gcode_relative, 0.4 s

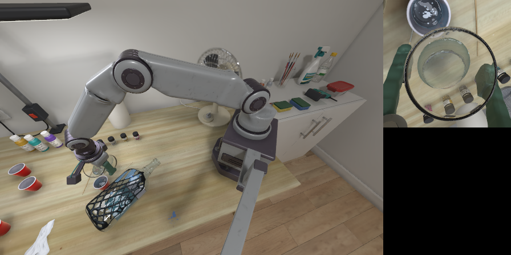R 469 335 85, 31 0 -95, 95 11 31, 87. Camera 38 388 548, 32 -62 -71, -89 -46 0

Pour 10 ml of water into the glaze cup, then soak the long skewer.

G91 G1 X0.0 Y0.0 Z0.0 A0.0 B0.0 C0.0 S55.1
